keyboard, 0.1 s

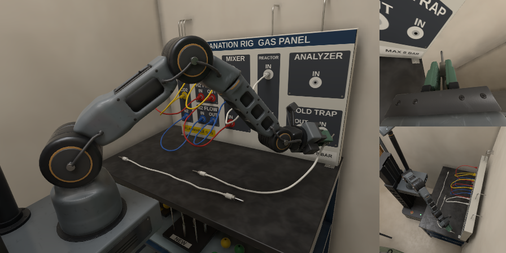R 385 333 678, 91 25 33, 40 -73 -56, 15. Base. Camera 485, -3 35 94, 100 10 0

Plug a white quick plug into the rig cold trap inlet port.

> a2 f5 w12 k2 q2 j1 x15
